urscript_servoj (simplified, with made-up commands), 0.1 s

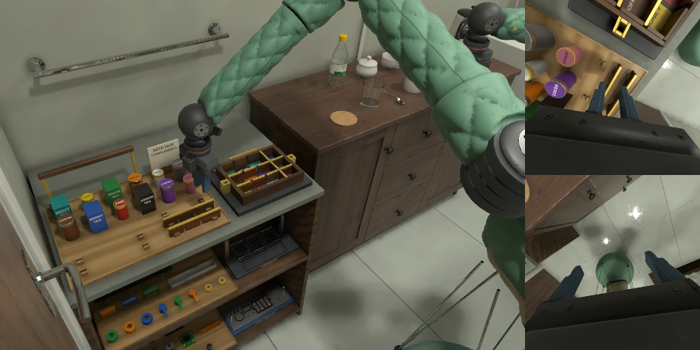R joints 83 44 -78 123 -91 99 -102, 631 -115 1018, 0 0 -100, 0 -100 0, 110. L joints 112 5 125 107 77 50 22, 553 708 848, 0 0 -100, -85 -53 0, 24. Torso joints 647. Base. Camera -303 789 1609, 73 -22 -65, -26 -96 3
right: servoj([1.4525, 0.7651, -1.3595, 2.1411, -1.5812, 1.7224, -1.7755])
right: rq_move(0)
left: servoj([1.9499, 0.0840, 2.1792, 1.8729, 1.3352, 0.8760, 0.3778])
left: rq_move(199)
set_torso([0.647])
set_base([0.000, 0.000, 0.0000])

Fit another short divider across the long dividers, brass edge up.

right: servoj([1.4502, 0.7650, -1.3615, 2.1405, -1.5842, 1.7209, -1.7762])
left: servoj([1.9464, 0.1468, 2.1770, 1.8402, 1.3167, 0.8645, 0.1978])
set_torso([0.649])
set_base([0.000, 0.000, 0.0001])
